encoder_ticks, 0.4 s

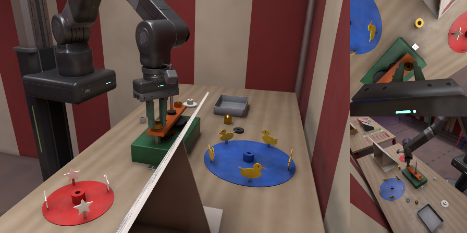R joints 21 58 66 0 56 -169, 603 -285 119, 0 0 -100, -53 -85 0, 24. Torso joints 497. Base. Camera 959 -911 426, -40 83 -38, 90 43 -1
2292,2708,2803,2045,2680,120,24,497,0,0,2048

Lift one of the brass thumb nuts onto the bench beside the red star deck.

2292,2689,2800,2045,2703,121,0,497,0,0,2048
